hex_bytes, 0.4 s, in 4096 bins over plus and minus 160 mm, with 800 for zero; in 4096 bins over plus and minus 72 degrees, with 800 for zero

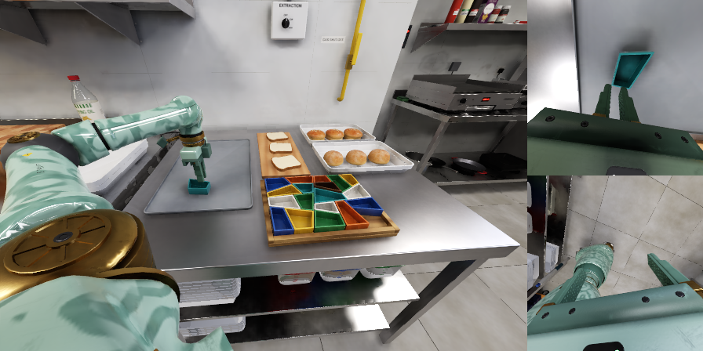R 397 213 -186, 0 100 0, 63 0 -77, 110. L -207 350 515, 1 100 0, 1 0 100, 15. Base. Head 50 34. Camera 1301, 0 56 83, 100 0 0

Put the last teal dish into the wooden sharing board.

8008008008008008000009377D08657FE7FF80ADC8800800800800800
